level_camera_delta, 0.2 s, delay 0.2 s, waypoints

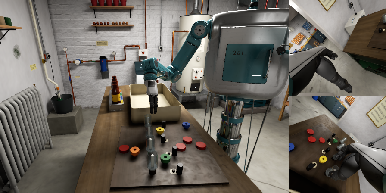R 37 325 728, 0 100 0, -4 0 -100, 49, tips 15 15 124, 24 79 125, 7 79 125. L 508 193 475, 0 100 0, 37 0 93, 96, tips 15 12 123, 21 -106 124, 4 -106 125. Base. Camera 453, -1 34 94, 100 1 0

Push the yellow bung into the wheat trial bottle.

R524528468499506500501t500500500i500500500m500500500 L500500500500500500500 B500500501
